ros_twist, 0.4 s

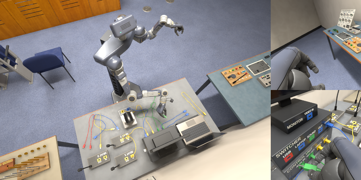R 623 -281 178, 59 -19 -79, -32 -95 -1, 1, tips 16 36 124, 16 58 126, 7 45 63, -10 43 56, -22 42 51. L 413 472 474, 47 2 -88, -61 -72 -34, 14, tips 15 -27 124, 15 -67 125, 6 -43 74, -10 -40 66, -22 -39 60. Base. Camera 535 -709 1477, -20 38 -90, 88 47 0

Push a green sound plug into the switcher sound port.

right_twist: {linear: {x: -0.089, y: -0.209, z: -0.063}, angular: {x: 0.00, y: 0.01, z: -0.75}}
right_gripper: {position: 0.000}
right_thumb: {thumb_x: 0.001, thumb_y: -0.007, thumb_z: 0.003}
right_index: {index_x: 0.000, index_y: 0.005, index_z: 0.002}
right_middle: {middle_x: 0.000, middle_y: 0.000, middle_z: 0.000}
right_ring: {ring_x: 0.000, ring_y: 0.000, ring_z: 0.000}
right_little: {little_x: 0.000, little_y: 0.000, little_z: 0.000}
left_twist: {linear: {x: 0.000, y: -0.001, z: 0.000}, angular: {x: 0.00, y: 0.00, z: 0.00}}
left_gripper: {position: 0.014}
left_thumb: {thumb_x: 0.000, thumb_y: 0.000, thumb_z: 0.000}
left_index: {index_x: 0.000, index_y: 0.000, index_z: 0.000}
left_middle: {middle_x: 0.000, middle_y: 0.000, middle_z: 0.000}
left_ring: {ring_x: 0.000, ring_y: 0.000, ring_z: 0.000}
left_little: {little_x: 0.000, little_y: 0.000, little_z: 0.000}
cmd_vel: {linear: {x: 0.000, y: 0.000}, angular: {z: 0.000}}
